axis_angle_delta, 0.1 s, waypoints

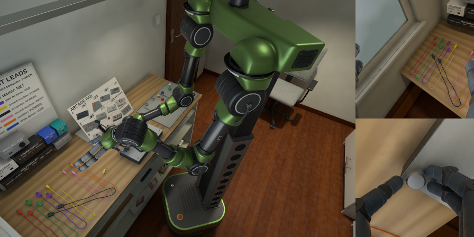R 503 -169 64, 0 0 -100, -100 0 0, 29, tips 0 -23 145, 12 22 146, -12 23 146. L 597 166 522, 85 5 -53, -16 -93 -34, 126, tips 0 75 145, 12 -75 147, -12 -74 146. Base. Camera 421 667 1184, -22 -66 -72, -97 24 7

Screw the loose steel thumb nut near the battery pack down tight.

right position: 0.0 0.0 0.0; rotation: 0.80 -0.45 -0.40 0.1; gripper: 2.4; thumb: 0.0 0.4 0.0; index: 0.0 -0.4 0.0; middle: 0.0 -0.4 0.0
left position: 0.0 0.0 0.0; rotation: -0.57 0.33 -0.75 0.5; thumb: 0.0 -0.1 0.0; index: 0.0 0.0 0.0; middle: 0.0 0.0 0.0
base: 0.0 0.0 0.0
